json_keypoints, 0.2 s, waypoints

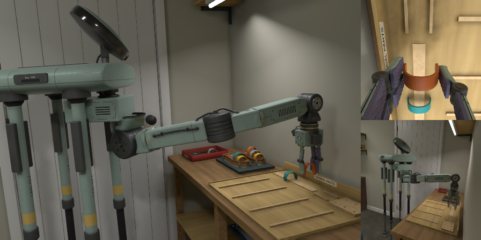R 887 53 891, 0 0 -100, -90 -44 0, 49. Base. Camera 590 -1091 1259, -15 98 -15, 99 14 -6
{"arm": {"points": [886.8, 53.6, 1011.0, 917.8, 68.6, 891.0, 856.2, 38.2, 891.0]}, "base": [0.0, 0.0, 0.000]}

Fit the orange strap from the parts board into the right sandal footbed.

{"arm": {"points": [859.1, 82.9, 1031.0, 884.3, 95.1, 910.9, 833.3, 69.9, 911.1]}, "base": [0.1, 0.1, 0.000]}
